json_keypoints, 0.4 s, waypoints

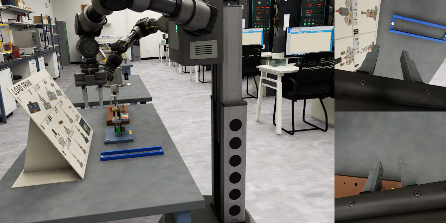R 533 -445 920, 55 16 -82, 27 -96 -1, 30. L 506 263 988, -1 0 -100, -100 2 1, 42. Base. Camera 405 1429 1242, -14 -96 -25, -99 16 -5
{"right": {"points": [467.6, -464.8, 1018.2, 526.3, -421.2, 919.9, 540.0, -469.0, 919.4]}, "left": {"points": [506.7, 262.7, 1107.6, 475.0, 263.3, 987.8, 536.8, 261.8, 987.4]}, "base": [0.0, 0.0, 0.000]}

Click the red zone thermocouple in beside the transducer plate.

{"right": {"points": [460.5, -464.1, 1021.5, 519.7, -420.6, 923.4, 533.8, -468.3, 923.4]}, "left": {"points": [499.4, 263.5, 1110.9, 468.7, 263.9, 990.8, 530.5, 262.5, 991.0]}, "base": [-89.9, -2.2, 0.051]}
